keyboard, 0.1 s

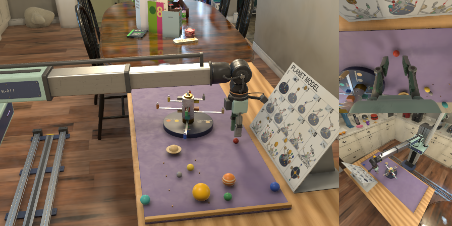R 228 755 1292, -1 100 1, 14 1 -99, 35. Camera 819, -1 47 88, 100 2 0

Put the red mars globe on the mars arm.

-
